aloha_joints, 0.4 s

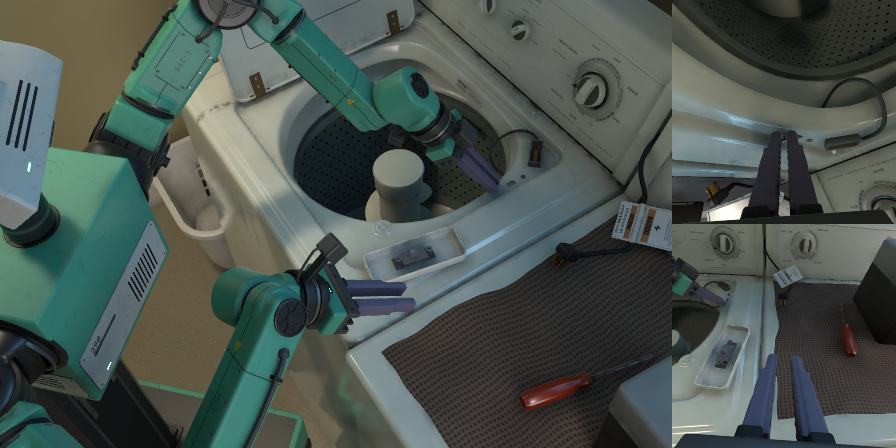R joints 79 32 -64 111 -125 68 38, 487 80 126, 64 51 -58, 62 -78 0, 15. L joints -30 140 -14 107 53 -2 81, 568 396 4, 62 3 -79, 3 100 7, 7. Torso joints 705. Camera 614 -422 979, -22 56 -80, 96 25 -9
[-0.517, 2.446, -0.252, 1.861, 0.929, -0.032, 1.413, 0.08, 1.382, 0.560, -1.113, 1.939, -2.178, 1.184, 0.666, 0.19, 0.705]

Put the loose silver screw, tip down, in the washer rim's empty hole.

[-0.503, 2.391, -0.187, 1.885, 1.152, -0.119, 1.158, 0.05, 1.381, 0.559, -1.114, 1.938, -2.179, 1.183, 0.666, 0.19, 0.706]
